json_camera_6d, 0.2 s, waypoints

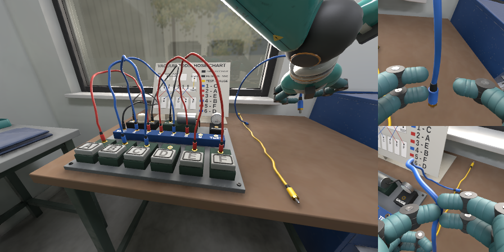R 308 -185 358, -32 25 92, 92 -14 36, 0, tips 0 -9 129, 12 5 131, -12 5 131. L 316 -81 347, 62 16 77, 78 -3 -63, 24, tips 0 21 130, 12 -21 131, -12 -20 130. Base. Head 0 23. Camera 251, 0 -92 -39
{"right": {"position": [0.308, -0.185, 0.358], "rotation": [-0.214, -0.959, 0.186, 0.924, -0.137, 0.357], "gripper": 0.000, "thumb": [0.000, -0.009, 0.129], "index": [0.012, 0.005, 0.131], "middle": [-0.012, 0.005, 0.131]}, "left": {"position": [0.316, -0.081, 0.347], "rotation": [0.083, -0.986, 0.145, 0.778, -0.027, -0.627], "gripper": 0.024, "thumb": [0.000, 0.021, 0.130], "index": [0.012, -0.021, 0.131], "middle": [-0.012, -0.020, 0.130]}, "base": [0.000, 0.000, 0.000], "head": [0.000, 0.402]}

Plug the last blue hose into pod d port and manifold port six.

{"right": {"position": [0.308, -0.186, 0.358], "rotation": [-0.213, -0.959, 0.185, 0.924, -0.136, 0.358], "gripper": 0.000, "thumb": [0.000, -0.003, 0.125], "index": [0.012, 0.000, 0.128], "middle": [-0.012, 0.000, 0.128]}, "left": {"position": [0.320, -0.079, 0.351], "rotation": [0.082, -0.986, 0.145, 0.778, -0.027, -0.628], "gripper": 0.024, "thumb": [0.000, 0.020, 0.130], "index": [0.012, -0.020, 0.131], "middle": [-0.012, -0.020, 0.130]}, "base": [0.000, 0.000, 0.000], "head": [0.000, 0.402]}
